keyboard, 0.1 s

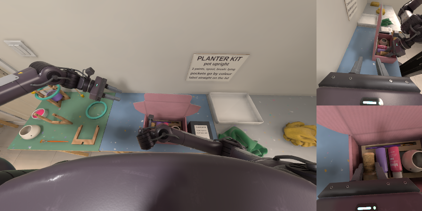R -41 629 213, 4 87 49, 100 0 -7, 35. L -209 446 339, 82 57 2, 3 1 -100, 40. Base. Head 0 58. Camera 685, 0 85 53, 100 0 0

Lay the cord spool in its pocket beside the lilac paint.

R> f4 x4
